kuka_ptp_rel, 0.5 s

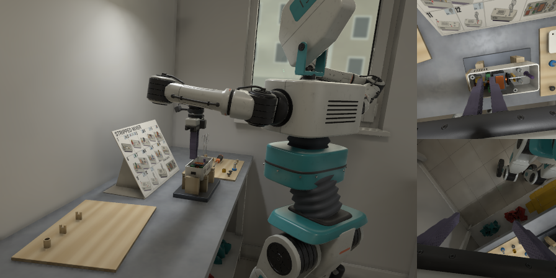R joints 147 73 -121 125 -64 101 -130, 320 -320 308, 0 0 -100, 0 100 0, 128. L joints 98 43 -99 103 -85 85 99, 459 195 167, 0 0 -100, 65 -76 0, 15. Torso joints 373. Base. Camera -560 859 486, 79 -57 -20, -58 -82 6

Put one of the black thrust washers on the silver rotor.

R: PTP_REL {A1 -0.08, A2 -0.06, A3 -0.03, A4 -0.15, A5 -0.03, A6 -0.03, A7 -0.11}
L: PTP_REL {A1 8.11, A2 15.64, A3 4.16, A4 14.42, A5 6.37, A6 8.86, A7 -0.44}
